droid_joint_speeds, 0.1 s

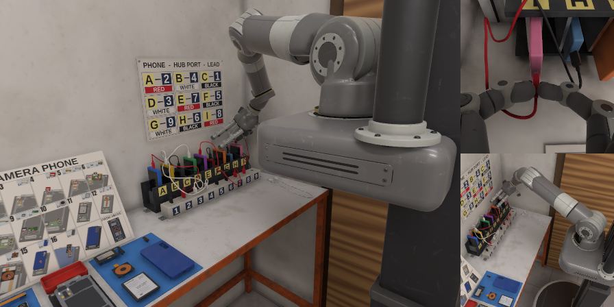R joints 18 73 -40 67 -72 -57 17, 759 -426 959, 59 2 -80, 4 100 5, 2, tips 0 -15 156, 30 126 156, 0 10 159, -30 126 155. Torso joints 904. Base. Camera -153 535 1267, 68 -68 -27, -72 -70 -4

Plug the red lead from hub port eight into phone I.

[0.00, 0.00, 0.00, 0.00, 0.00, 0.00, 0.00, 1.00, 0.000, 0.000, 0.000, 0.000, 0.000, 0.000, 0.000, 0.000, 0.000, 0.000, 0.000, 0.000, 0.000, 0.000, 0.000, 0.00]
